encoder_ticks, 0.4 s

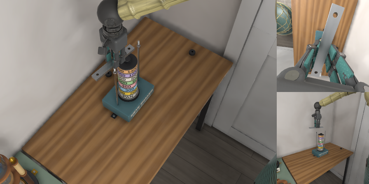R joints 152 20 15 95 -28 -63 -47, 761 -277 418, 0 0 -100, 90 -43 0, 26. Torso joints 610. Camera 444 425 1458, 16 -49 -86, -95 -32 0
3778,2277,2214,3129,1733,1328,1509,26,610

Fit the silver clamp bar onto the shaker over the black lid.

3784,2347,2190,3144,1669,1326,1411,10,609
